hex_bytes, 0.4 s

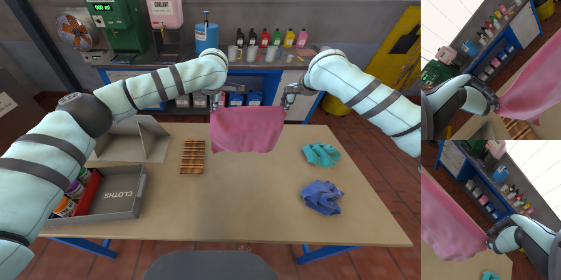R 269 338 481, 0 100 0, 1 0 100, 0, tips 11 42 101, 19 46 105, 2 40 102. L 15 337 484, 0 100 0, -1 0 -100, 0, tips 13 -34 104, 18 -45 105, 3 -40 104. Base. Head 0 45. Camera 1505, 0 72 69, 100 0 0

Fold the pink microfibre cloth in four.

80082983E800800800FFF8008008008008008008008008008057D583B800800800FFF800800800800800800800800800800800800800800
